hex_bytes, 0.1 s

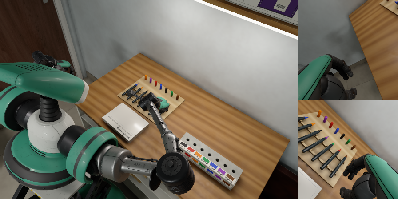R 48 856 667, -1 100 -1, 53 1 84, 25, tips 15 27 124, 24 67 126, 6 67 125, -10 40 66, -21 39 59. L -455 869 932, -1 100 -1, -53 -1 -85, 25, tips 15 -27 124, 23 -66 125, 7 -67 125, -10 -40 66, -21 -39 59. Base. Camera 970, 1 75 66, 100 -2 0

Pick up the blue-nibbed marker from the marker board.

7FF7FE83D800800800BF3800800800800800800800800800800800800800800800800804844800800800BE9800800800800800800800800800800800800800800800800800800
